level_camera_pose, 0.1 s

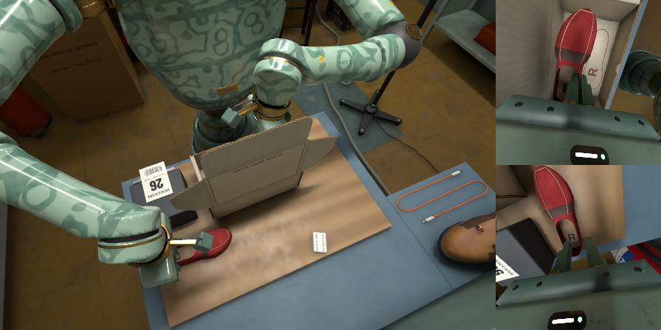R -164 550 90, -1 100 0, 28 0 -96, 26. L 10 502 311, -16 97 -17, -34 10 94, 4. Base. Camera 635, -2 87 49, 100 2 0
R459637273499600500528500404026 L503625328484597483466510594004 B500500500

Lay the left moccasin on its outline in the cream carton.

R460641273499600500529500404026 L503631327483597483466510594000
